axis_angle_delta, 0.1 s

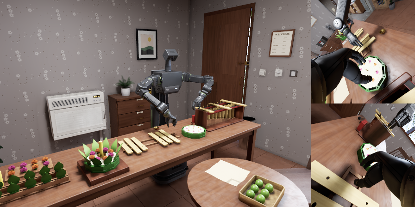R 520 -319 878, 0 1 -100, 7 100 1, 42, tips 13 12 105, 20 66 105, 5 67 106, -8 34 55, -18 33 50. L 539 -44 985, 0 0 -100, 7 100 0, 42, tips 13 -12 105, 20 -66 105, 5 -66 105, -8 -34 56, -18 -32 50. Base. Camera 1773 -1306 1488, -81 53 -25, 56 83 -1

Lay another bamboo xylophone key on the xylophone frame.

right position: -0.1 -0.3 -2.5; rotation: -0.81 -0.54 -0.22 0.7; gripper: 4.2; thumb: 0.0 0.0 0.0; index: 0.0 0.0 0.0; middle: 0.0 0.0 0.0; ring: 0.0 0.0 0.0; little: 0.0 0.0 0.0
left position: 0.0 0.0 0.0; rotation: -0.81 -0.59 0.03 0.1; gripper: 4.1; thumb: 0.0 0.0 0.0; index: 0.0 0.0 0.0; middle: 0.0 0.0 0.0; ring: 0.0 -0.1 -0.1; little: 0.0 0.0 0.0
base: 0.0 0.0 0.0
